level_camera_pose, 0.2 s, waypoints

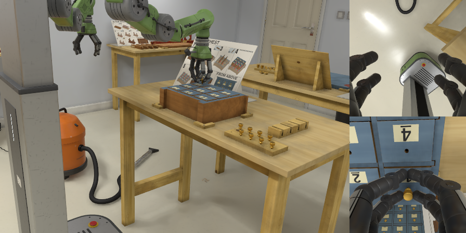R 124 318 1463, 0 100 0, -62 0 79, 0, tips 18 -6 146, 18 7 146, -18 14 147, -18 -14 147. L -441 260 1737, 0 100 0, 98 0 -21, 83, tips 18 49 146, 18 -50 146, -18 -49 147, -18 50 147. Base. Camera 435, 1 32 95, 100 -4 0
R531580616500600500438500579000t500500500i500500500m500500500r500500500 L390565684500600500598500479083t500500500i500500500m500500500r500500500 B500500500

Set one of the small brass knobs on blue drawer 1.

R531581616500600500439500579007t500492500i500507500m500501499r500498499 L390565684500600500598500479085t500501500i500499501m500498500r500501500
